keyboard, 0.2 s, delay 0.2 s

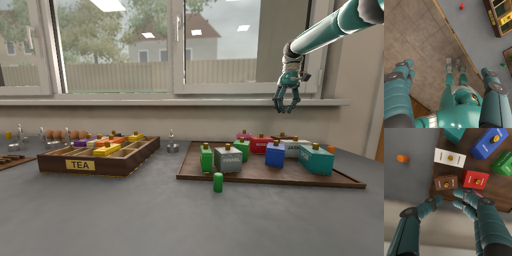R 389 19 598, -5 100 0, -98 -5 -21, 18, tips 0 -18 145, 12 17 147, -12 17 147. L -378 -211 71, 0 100 0, 69 0 72, 126, tips 0 75 145, 12 -74 147, -12 -74 147. Base. Head -46 9. Camera 204, 0 16 99, 100 0 0

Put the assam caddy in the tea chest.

R> d1 f16 s2
